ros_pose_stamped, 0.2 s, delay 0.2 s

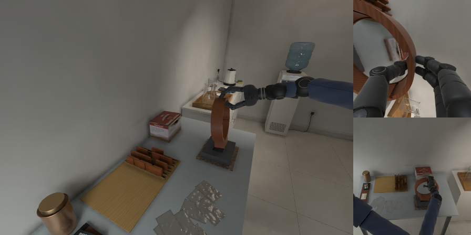R 348 -1009 356, 89 -33 -31, 22 -29 93, 9, tips 0 -15 177, 15 15 176, -15 17 177. Base. Camera 509 -146 657, 11 -89 -45, -99 -12 0
pose: {position: {x: 0.3480, y: -1.0093, z: 0.3559}, orientation: {x: 0.705, y: 0.398, z: 0.381, w: 0.446}}
gripper: {position: 0.0087}
thumb: {thumb_x: 0.0000, thumb_y: -0.0150, thumb_z: 0.1767}
index: {index_x: 0.0152, index_y: 0.0153, index_z: 0.1763}
middle: {middle_x: -0.0152, middle_y: 0.0170, middle_z: 0.1769}
base: {forward: 0.0000, left: 0.0000, turn_left: 0.000}

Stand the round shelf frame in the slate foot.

pose: {position: {x: 0.3494, y: -1.0066, z: 0.3494}, orientation: {x: 0.713, y: 0.401, z: 0.375, w: 0.437}}
gripper: {position: 0.0000}
thumb: {thumb_x: 0.0000, thumb_y: 0.0035, thumb_z: 0.1682}
index: {index_x: 0.0152, index_y: 0.0113, index_z: 0.1753}
middle: {middle_x: -0.0152, middle_y: 0.0069, middle_z: 0.1737}
